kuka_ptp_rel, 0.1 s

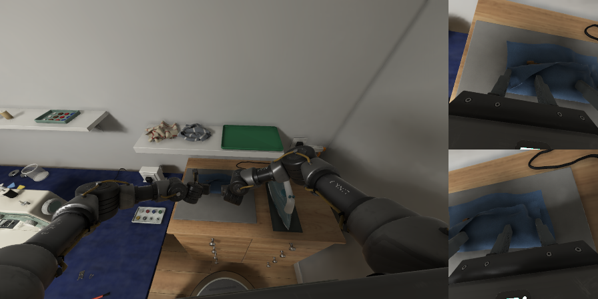R joints 67 7 -120 80 -40 -56 -21, 572 -85 899, 64 -5 -77, -8 -100 0, 49. L joints 56 18 -100 81 -18 -51 -74, 593 72 903, 63 -14 -77, -22 -98 -1, 49. Torso joints 947. Base. Head -5 45. Camera 131 -7 1645, 70 -6 -71, -9 -100 0

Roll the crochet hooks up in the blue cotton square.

L: PTP_REL {A1 0.14, A2 0.32, A3 -0.07, A4 -0.29, A5 0.15, A6 0.62, A7 -0.19}
